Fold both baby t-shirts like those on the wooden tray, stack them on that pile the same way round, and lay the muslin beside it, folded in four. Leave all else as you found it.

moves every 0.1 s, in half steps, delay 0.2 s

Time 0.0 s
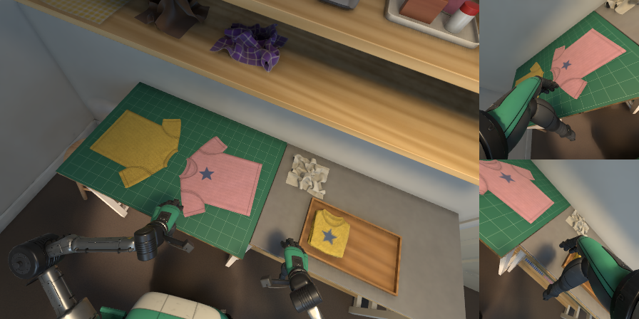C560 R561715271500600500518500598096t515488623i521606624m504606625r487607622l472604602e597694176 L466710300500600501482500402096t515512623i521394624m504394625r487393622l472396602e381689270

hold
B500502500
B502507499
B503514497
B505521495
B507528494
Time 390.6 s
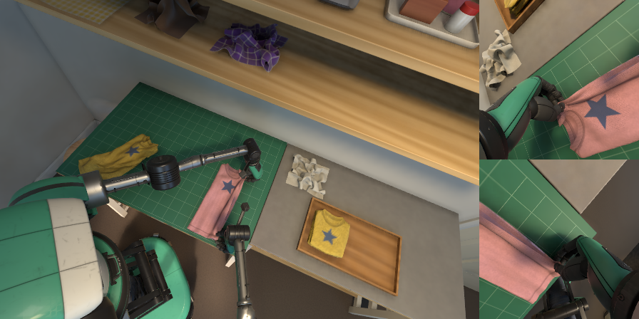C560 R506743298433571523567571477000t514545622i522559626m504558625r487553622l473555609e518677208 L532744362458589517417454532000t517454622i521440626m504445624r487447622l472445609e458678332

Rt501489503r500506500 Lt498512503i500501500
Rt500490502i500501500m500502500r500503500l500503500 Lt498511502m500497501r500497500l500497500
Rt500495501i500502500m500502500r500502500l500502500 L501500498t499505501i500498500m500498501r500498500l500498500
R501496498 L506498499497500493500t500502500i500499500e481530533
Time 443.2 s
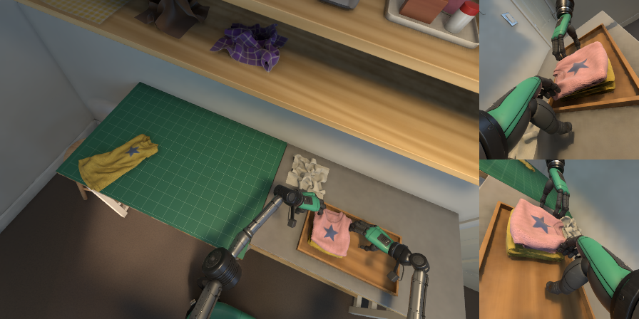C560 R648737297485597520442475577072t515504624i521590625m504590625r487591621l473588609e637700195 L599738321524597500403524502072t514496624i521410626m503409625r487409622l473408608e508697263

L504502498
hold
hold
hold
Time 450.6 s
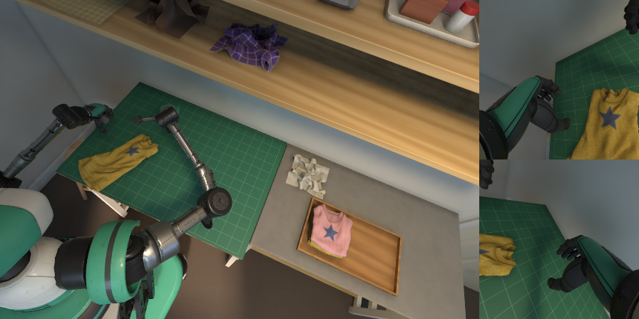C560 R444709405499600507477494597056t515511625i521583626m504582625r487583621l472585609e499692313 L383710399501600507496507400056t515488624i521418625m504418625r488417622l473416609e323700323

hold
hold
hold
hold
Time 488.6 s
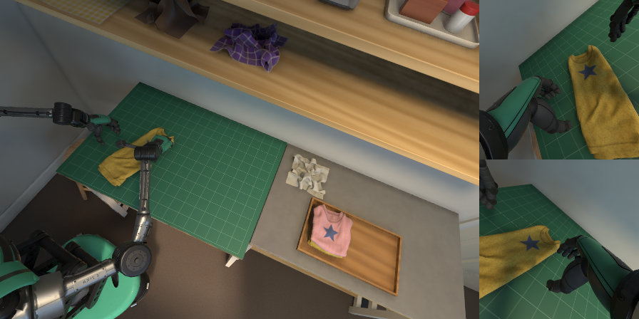C560 R436725380490599507521496598065t515507624i521586625m504587625r487587622l473589609e439702271 L384726394504598483450488414065t515493624i521414625m504413625r488413622l473415610e285670368

R471504512502508504500t500501500 L503506521504518491500t500495500i500503500m500501500
R472506510501510506500l500499500 L502506516504518491500t500499500i500501500m500501500
R474506507502510504500 L508508510504518491500l500500499
R475508505504510505500i500499500m500499500r500499500 L513512506502518489500m500501500l499499499
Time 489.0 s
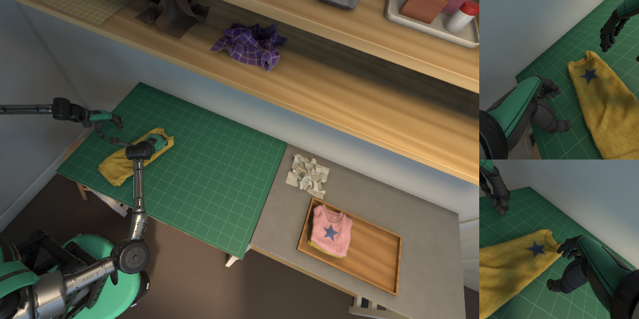C560 R430727382487599509527495596062t516508624i521586625m504586625r487586622l473589609e437704272 L384728400509599486438494421063t515492624i521415625m504414625r488414622l473413610e282672367

R477512502504512505500 L522516500502518489500l500499499
R478516497502512504500 L525518497501518491500l500500499
R477520495502512504500 L530518494503518492500
R478522493502510504500t499501500 L532518492503516492500t500499500r500501500l499496499
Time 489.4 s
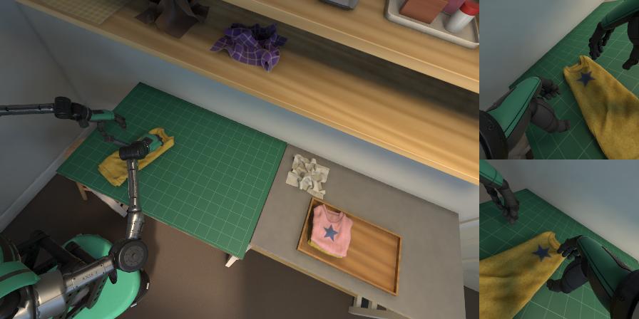C560 R424729384484598512535494593062t516508624i521585625m504585625r487586622l473588609e435706273 L387730402514598486428500430062t515491624i521415625m504415625r488414622l473415610e282675367

R481520492502510504500 L531520489500514493500l498495499
R484518492503510502500m500499500l500499500 L530520491499512494500l498494498
R487518491503510502500 L528518490501510496500i500501500m500501500l499498499e520506499
R488516492502508504500e500508488 L524512492501510496500l500501500
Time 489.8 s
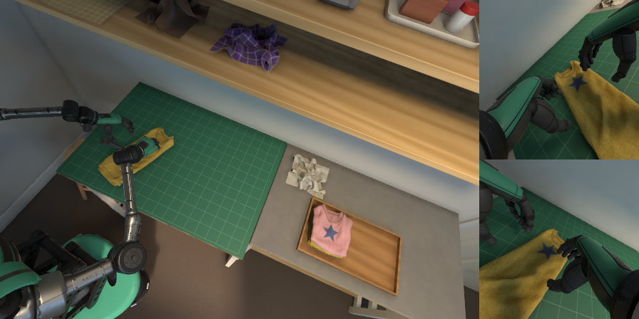C560 R420733383483597515543494590061t515509624i521585625m504585625r488586622l473588609e433710271 L394734400517597485420505440061t515491624i521415625m504415625r488414622l473415610e286679367

R493508496 L515506495l500502500
Ll499497499
Ll499495498
Ll499494498
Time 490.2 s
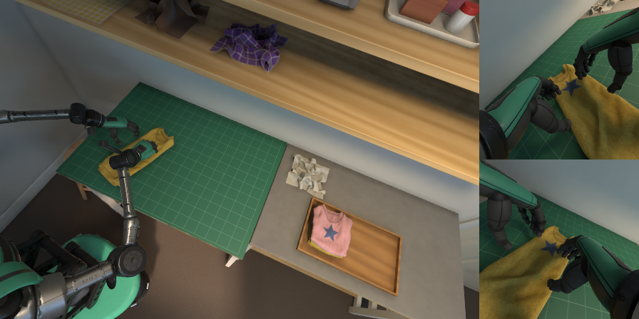C560 R418736381482597518548493588061t515509624i521585625m504584625r488586622l473587609e433712269 L399737399518597483416506446060t515491624i521416625m504415625r488415622l474418611e290681367

hold
hold
R501500498 L501500498
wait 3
R500506493501502498500t500499500m500501500l500501500 L500504493501502498500t500501500i500499500m500499500r500499500l499495499
R500512486501504498500 L500510486
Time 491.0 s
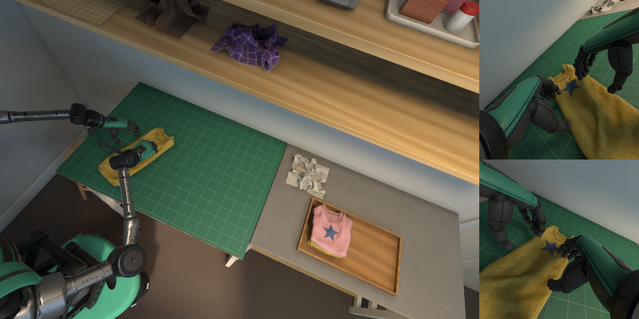C560 R418736381482597517548493588061t515509624i521585625m504584625r488586622l473587609e433712269 L399738398519597483417507445060t515491624i521416625m504416625r488415622l474417611e290681367

R499518483500506500500 L499516483500502500500
R500518486500506500500 L500520486500502500500l499496499
R501522491 L501522491
R499524497 L501524496
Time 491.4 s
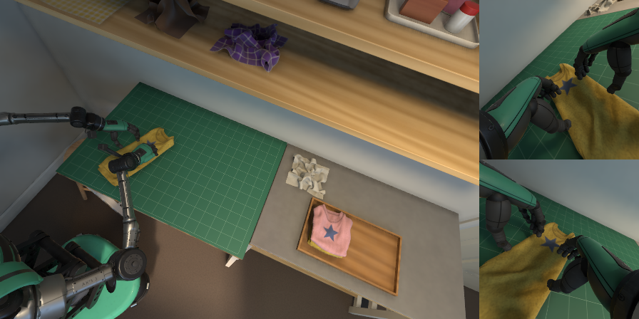C560 R418739379483597518550493586062t515508624i521585625m504585625r488586622l473588609e433714267 L399740396519597483416507447062t515491624i521415625m504415625r488414622l473412610e289682367

R500524500 L500522500
R500520500 L500518500
L500510500
R498502499
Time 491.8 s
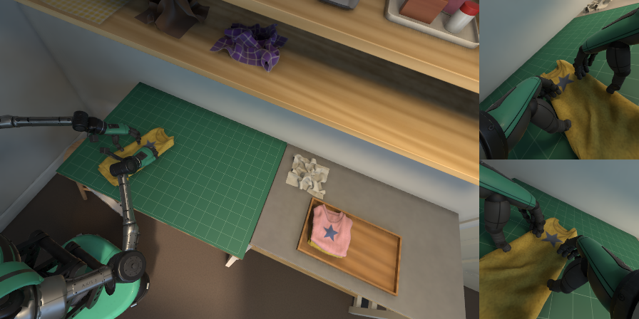C560 R418744378483597518551493586062t515508624i521585625m504585625r488586622l473588609e432715265 L399745395519597483416507447062t515491624i521415625m504415625r488414622l472410609e290684366

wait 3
Rt501500500
R500502500 L501500498
R500504500 L501502498
R499504502 L501504498
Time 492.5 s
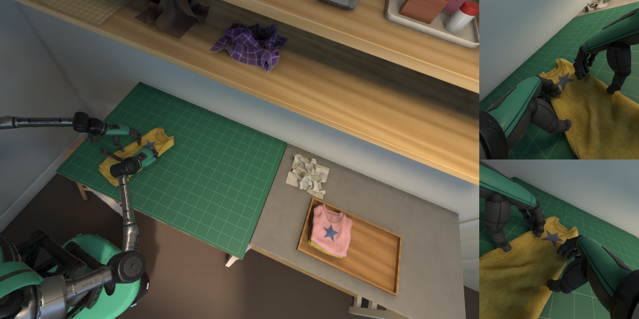C560 R418745378483597518551493586062t515508624i521585625m504585625r488586622l473588609e432716265 L399746395519597483416507447062t515491624i521415625m504415625r488414622l472410609e290685366

R499504502 L500504500
R497506501t499500500 L500504500
R497506501 L501504498
R497506501 L501506498
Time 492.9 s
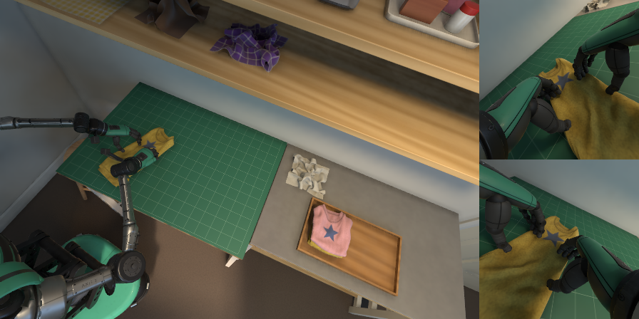C560 R418746378483597518551493586062t516508624i521585625m504585625r488585622l473588609e432716265 L399747395519597483416507447062t515491624i521415625m504415625r488414622l472410609e290685366

R500508500t500501500r500498500l500498500 Lt500498500i500502500m500502500r500502500l500502500
Rt501507500i500497500m500498500r500494500l500494500 Lt500493500i500503500r500506500l500508500
Rt501513500i500493500m500497500 L500502500t501485499i500507500m500504500r500506500l500508500
Rt501522498i500489499m500494499 L500504500501500498500t501476496i500512499m500507499r500505500l500506500
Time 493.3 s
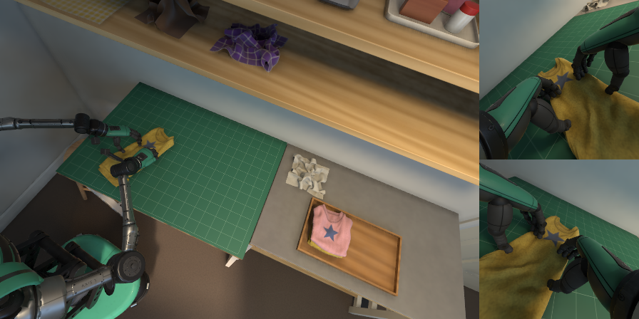C560 R417746378483597519551493586061t515508624i521585625m504585625r488584622l473586609e432716265 L400748395519597483416508447060t515491624i521416625m504415625r488415622l472412609e291685366

R500506500501500498500t502527496i500486499m500492499r500496500l499497500 Lt502475495i500514498m500509499r500505500l500505500
Rt501522496i500488499m500491499r500494500l499494500 L502502501501500498500t501485497i500511498m500509499r500508500l500507500
R500504500504500498500t500510497i500493499m500492499r500493500l500494500 L502502501501500498500t500496499r500508500l500507500
Rt499498501i500499500m500496500r500496500l500497500 L501502498501500498500t499505502i500499501m500502500r500504500l500503500
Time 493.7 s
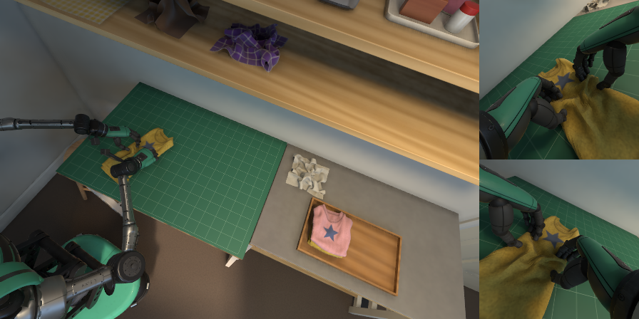C560 R417746378484597519551492586029t517532622i521572625m504579625r488578622l473580609e432716265 L400748395520597484416508447024t517466621i521430624m504423624r488422622l472421609e290686366

R499504497t499487503i500505501r500499500 L498500499501500498500t499512503i500495501r500499500l500499500
R499504497501500498500t498482504i500507501m500501501r500502500l500502500 L498500499501500498500t499516503i500493501m500498501r500497500l500497500
R498504499503500499500i500504501m500499501r500500499l500500501 L500502500502500497500i500496501m500500501r500499500l500499500
R498506499t499489502m500498501l500499500 Lt499510502
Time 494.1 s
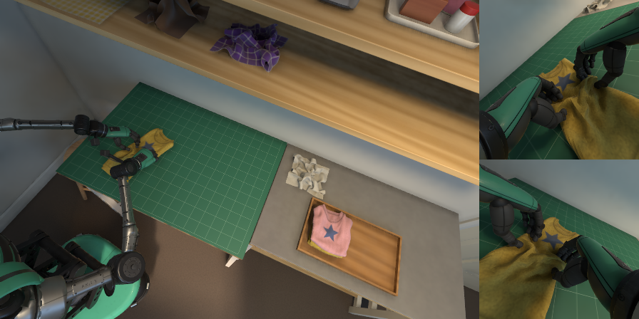C560 R417747378485597521551490586027t516531622i521570625m504575625r488574622l472576609e432717264 L400748395521597485416510447028t516470623i521429624m504427624r488426622l472425609e290686366

R499508497501502498500t499494501i500498500r500497500l500497500 L500506500501500498500t499504501i500501500m500502500r500503500l500503500
Rt499500501m500499500r500495500l500494499 L498506499501500498500t499498500i500502500m500501500r500505500l500505500
R498510499501500498500t500509499i500495499m500498499 L498506499501500498500t500487498i500506499m500503499l500505500
R500510500503500499500t501517496i500491498m500495498r500496500 L498506499502500497500t501479495i500511498m500505499r500503500
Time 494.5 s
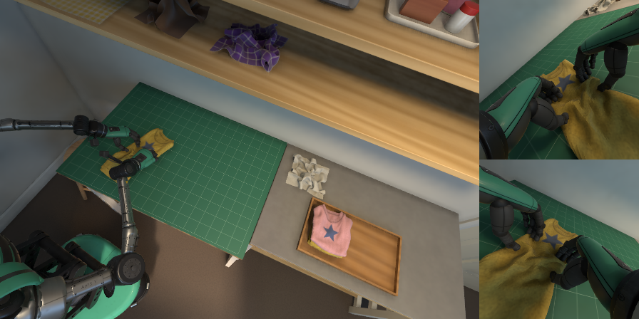C560 R417746378486596523551487585033t516525624i521572625m504574626r488573621l473575609e431717264 L400748395523596486416512447035t516477624i521427625m504427625r488427622l472425609e289686366

R501510498504500498500t502523493i500488497m500493498l500498500 L500506500t502477493i500512497m500506498r500502500l500502500
R503506499t501518494i500490498m500493499r500497500l500498500 L502504501502500497500t501483495i500510498m500507499r500504500l500504500
R501504498502500497500t500511496i500492499m500493499r500496500l500497500 L500502500i500507499m500507499r500505500l500505500
Rt500508497i499492498m500494499l500496500 L498502499502500497500t500494498r500505500
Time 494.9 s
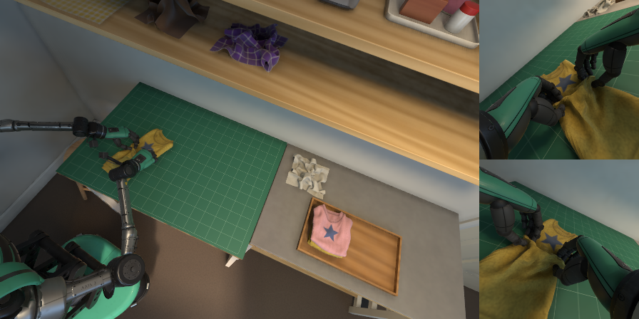C560 R417747378487596525551485585009t517542620i521563623m504569624r488568621l473570609e431718263 L400749394525596487416515447006t517456619i521438623m504432624r488431622l472430609e288687366

R498506499503500499500t500509497i499491498m500494499r500496500l500496500 L498504499t500493497i499508498m500505499r500505500l500504500
R500508500503500499500t500510496i499491497l500496500 L500504500501500498500m500505499r500504500l500504500
R501506498503500499500i500490497m500495499r500497500 L500506500501500498500t500492497r500504500
R499508497501500498500t501511495r500497500l500498500 L500506500501500496500t501491496i500509497m500505499
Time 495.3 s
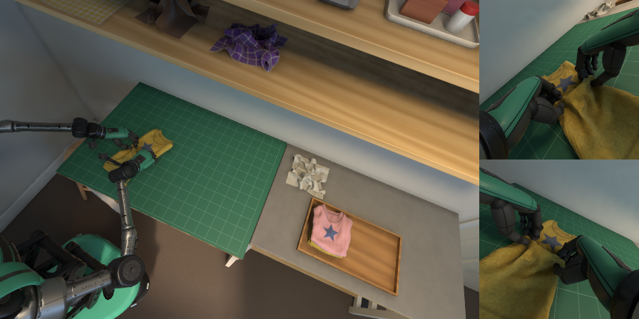C560 R417747379488596527550483585005t517544620i520563624m504565624r488564621l473565609e431718262 L400749394527596489416517448002t517455619i521439624m504436624r488437622l472435609e287687366

R500508500501500498500i500489497m500495499 Lt501490496l500501500
R500508500501500498500 L498506499501500498500i500510497r500503500l500501500
R498508499503500499500 L498506499501500498500m501505499
R499508497503500499500t500512495m501495499r500498500l500499500 L498506499501500498500t500489496l500502500
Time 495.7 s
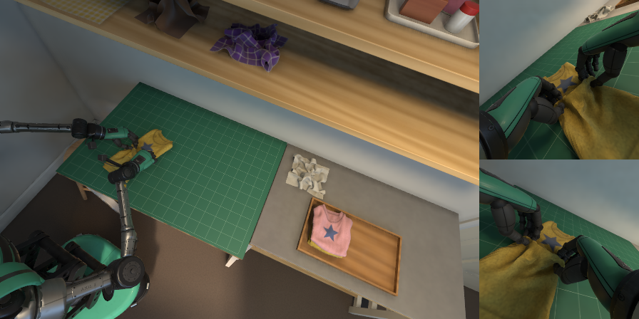C560 R417747379489595529550480584004t517544620i521563624m504564624r488562621l473563609e431719261 L400749395529595490417520448001t517454620i521439624m504438624r488438622l472438609e287688365

R498510499501500498500i500488496 L498506499501500498500i500511497r500503499
R498510499501500498500 L498508499501498496500m500505498
R498508499503500499500t500513495m500495499r500498500l500499500 L500508500501498496500t500488495i499512496m500506498r500503499l500501500
R498508499503500499500 L500506500501500498500r500503500l500501500
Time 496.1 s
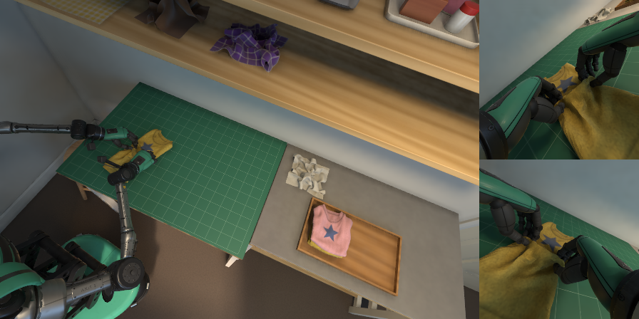C560 R417747379491595531550477584004t517544620i521563625m504563624r488561622l473562609e431719260 L400749394531595492417523449000t517454620i521439625m504438625r488440622l472440609e286688365

Li499513496
R500510500i499487496m500494498r500498500l500499500 Lm500506498l500501500
Rt500513494 Lt501487494
Lm500507498r500502499l500501500
Li499513495l500501500
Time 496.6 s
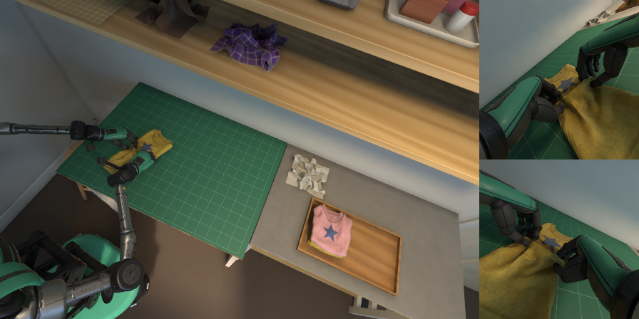C560 R417747379492594533549475583004t517544621i521563625m504563624r488560622l473561609e431720259 L400749394533594493418525449000t517454621i521439625m504439625r488442622l472442609e285689365

hold
Lr500502500
R500508500 L500506500
R500502500496502502500 L500498500t501486494
R501492498495502504500 L499490502496498502500
R503482499495502504500t500514494 L499478502495498504500i500514495l500501500
R504472501495504504500r500498500l500499500 L499468502494498506500m501507497
R503466499496504507500i499486496 L499466502494498506500t501486493
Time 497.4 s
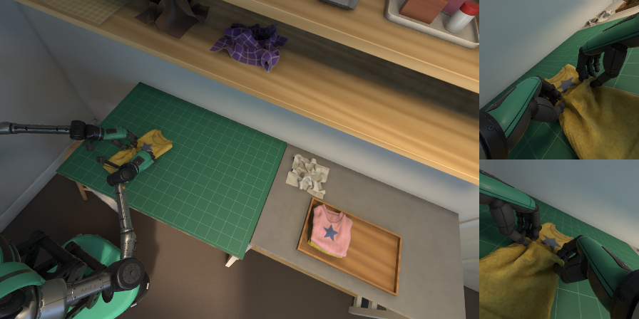C560 R417746378491594532550477583003t517544621i521563625m504562624r488559622l473561609e431720260 L400748394532594492418524448000t517454621i520439625m504440625r488444622l472442609e285689365

R502468497496502507500m500495499 L498468503495496504500r500501500
R501472498495502504500m500494498 L498472503495496504500
R503478499496502502500t501515493i500486495l500499500 L499478502
Rt501516493r500499500 L500486500
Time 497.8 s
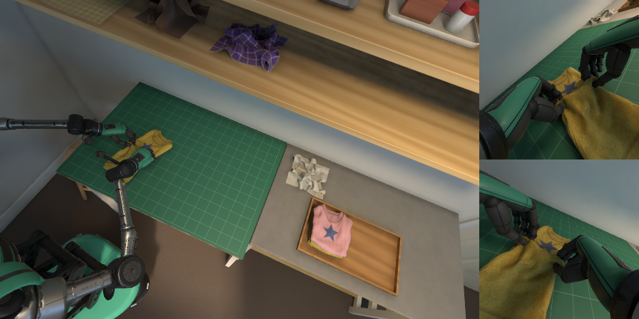C560 R418740378488595529553482583003t517544621i521562625m504562624r488558622l473560609e432718262 L399742395529595489418519446000t517454621i521439625m504441625r488445622l472443609e285686366

R501496498i500485495
Rm501494498
R500498500
Rl500499501
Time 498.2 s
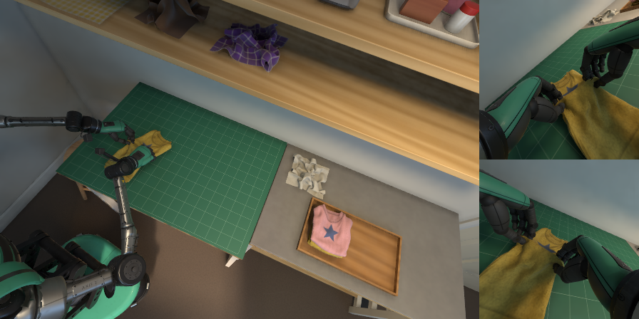C560 R418738378487595527554483583003t517544622i522562626m504561624r488557622l473559609e432717263 L399739395528595488419517444000t517454621i521439625m504441625r488446622l472443609e285684366

L500500500499500502500
R500502500r500499500l500499500 L500502500t500492497i500511497m500504499r500498500l500498500
L502502501499502502500t498504501i500505499m500500499r500495500l500495500
R498504499 L502504501499502504500t498518503i500495500m500492500r500488500l500491500
R498504499502500501500 L502504501t498513503i500499500m500498500r500495500l500495500
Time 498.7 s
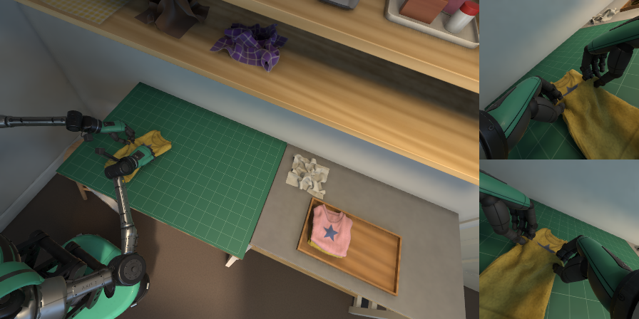C560 R418738378487595527554483583003t518543622i522562626m504561625r488556622l473558609e432717263 L399739395528595487418516444000t517455621i521439626m504441625r488445622l472442609e285684366

R500504500 L503504499499500504500t499516502i500492500m500494501r500492500l500493500
R501504498 L503504499t499505501i500498500m500499500r500498500l500497500
R501506498 L504502501499502504500t500508500i500492500m500493500r500492500l500492500
R500506500 L502504501t500510500i500490500m500489500r500489500l500489500
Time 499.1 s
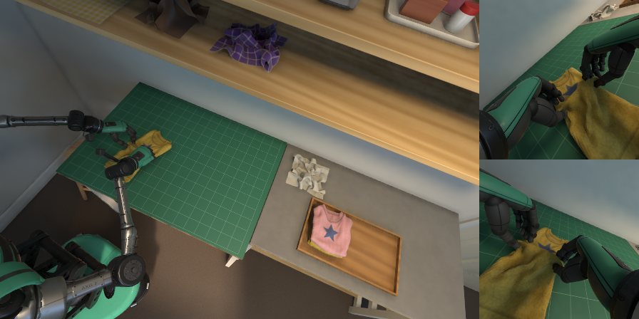C560 R418738378487595528554483583003t518543622i522562626m504561625r488556622l473558609e432717263 L400740395525596486418513445021t515471624i521436625m504436625r488435622l472434609e287684366

R500506500 L502506501
R498506499502500501500 L500510500499500502500
R498506499 L501512498499502504500t500502500i500498500
R500504500 L501514498499502504500
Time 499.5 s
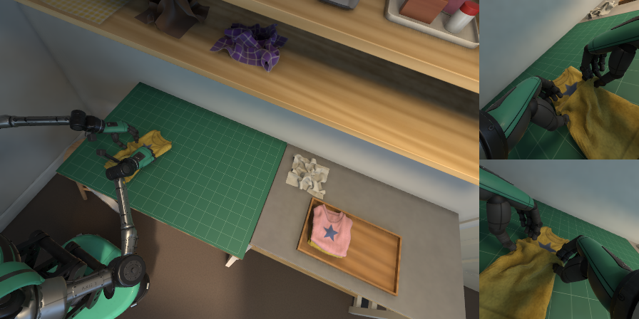C560 R418740378487595528554483583003t518543622i522562626m504561625r488556622l473558609e432718262 L400741396523596486417512446041t515481624i521426625m504425625r488424622l472423609e288684366

R500504500 L500516500499500504500
R500504500500498500500 L500516500499500504500
L500512500499502504500
R501502498 L500510500498502503500
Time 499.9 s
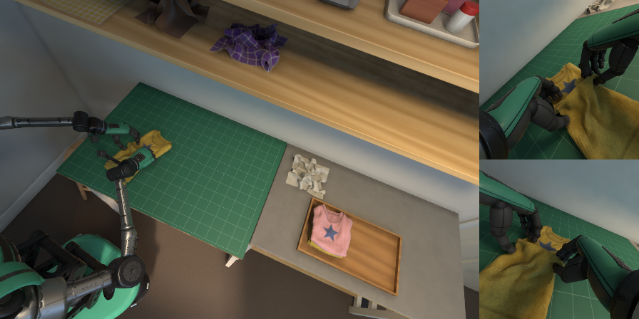C560 R418741378486595529554483583003t518543622i522562626m504561625r488556622l473558609e432718262 L400744396519597485416509446043t515482624i521425625m504424625r488423622l472422609e290685366

R501502498502500501500
R500500500
hold
hold
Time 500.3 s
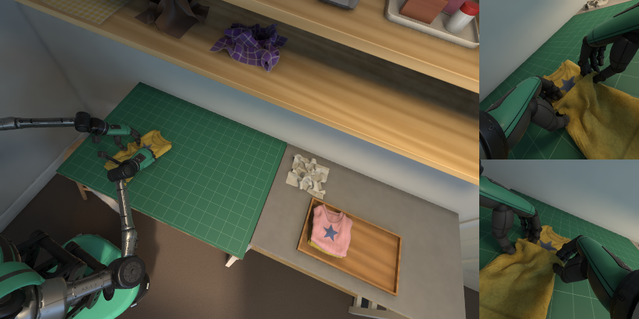C560 R418742378486595529553483583003t518543622i522562626m504561625r488556622l473558609e432718261 L400746395517597484415506447043t515482624i521425625m504424625r488423622l472422609e291686366

L500500500
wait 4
L501500498
L501502498
L502504497
L502504497
L502502497
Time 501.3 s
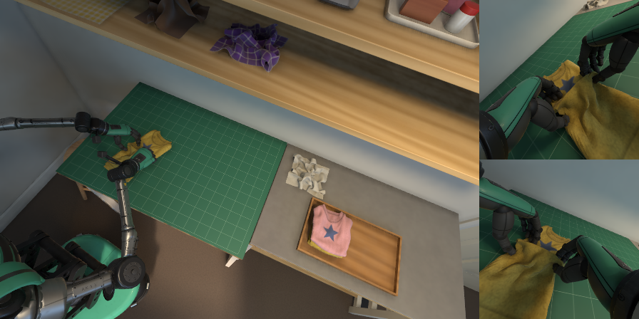C560 R418741378486595529553483583003t518543622i522562626m504561625r488556622l473558609e432718261 L400747395517597484415506447043t515482624i521425625m504424625r488423622l472422609e292686366

L501502498t500498500i500501500m500502500r500502500l500502500
L501504498t501494499i500502500r500506500l500506500
L501504498t501487498i499506499m500503499
L501502498501500498500t502479495i499511498m500505498r500505500
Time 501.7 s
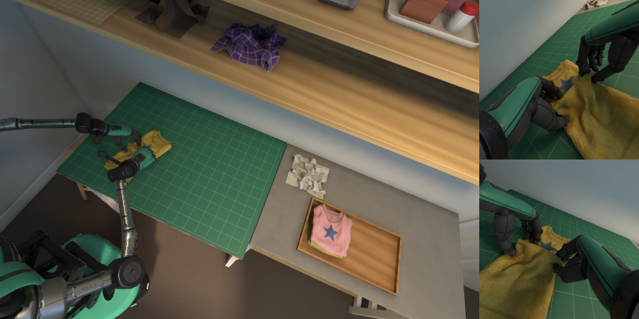C560 R418741378486595529553483583003t518543622i522562626m504561625r488556622l473558609e432718261 L401747395517597484415506447043t515482624i521425625m504424625r488424622l472422609e292686366

Lt502477493i499513497m500507498r500503500l500502500
L500502500501500498500t501482495i500510498m500507499r500504500l500503500
L500502500501500498500i500507499m500506500r500504500l500505500
L500502500502500497500t500495499m500505500r500505500l500505500
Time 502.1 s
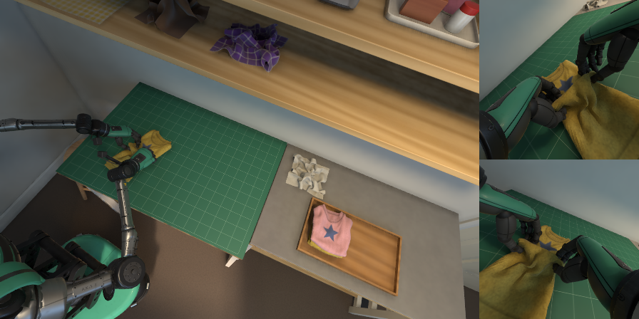C560 R418741378486595529553483583003t518543622i522562626m504561625r488556622l473558609e432718261 L401748395518597484415507447015t517462620i520435623m504430624r488430622l472428609e292687366

L501502498i500506499m500504500r500505500l500505500
L500502500501500498500t500497500m500503500r500505500l500504500
L500502500501500498500t500496499i500506499m500503500l500504500
L498504499502500497500t500494499i500507499m500503500r500503500
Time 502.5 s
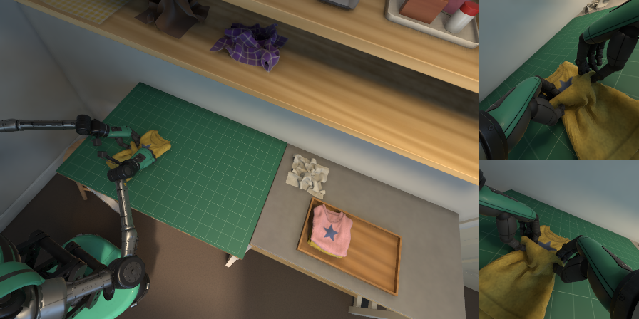C560 R418741378486595529553483583003t518543622i522562626m504561625r488556622l473558609e432718261 L401748395520597486416510447006t517457620i520438624m504436624r488435622l472434609e291687366

Lt500492497i500508498m500504499l500502500
L498502499502500497500t501488496i500510497m500505499r500503500l500502500
L500504500t501488495i500511497m500505499l500502500
L500504500501500498500t501487495m500505499
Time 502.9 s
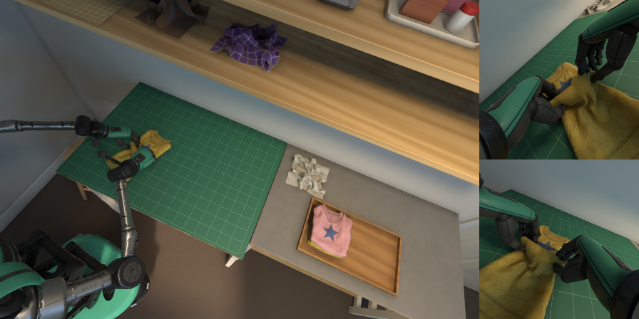C560 R418741378486595529553483583003t518543622i522562626m504561625r488556622l473558609e432718261 L401748395522597487416512447005t517458621i521439624m504437624r487439622l472437609e291688365

L500502500501500498500i499512496m500506498r500503499l500502500
L498504499502498497500t500486494i499512496
L498504499502498497500i499513496m500506498r500503500l500502500
L498504499502500497500r500502500
